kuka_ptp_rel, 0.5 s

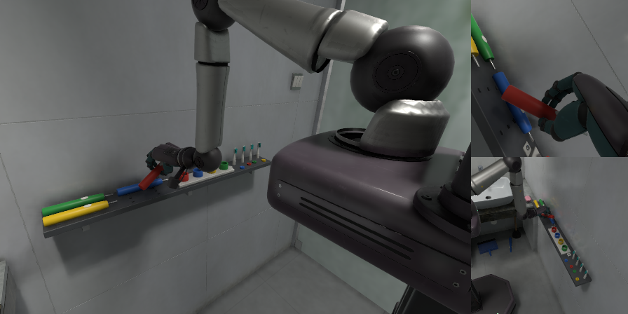R joints -11 71 -3 104 -3 -69 -19, 632 101 90, 65 -10 -75, 70 46 55, 21, tips 15 29 124, 25 65 125, 7 65 125, -10 42 56, -22 42 51. Torso joints 928. Base. Camera -24 394 415, 66 -66 -37, -69 -72 6

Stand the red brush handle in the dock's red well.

PTP_REL {A1 -0.92, A2 3.22, A3 -8.83, A4 -0.99, A5 -9.63, A6 -11.17, A7 -7.55}
GRIP(6.2)
SET_thumb({thumb_x 1.0, thumb_y 0.4, thumb_z 0.0})
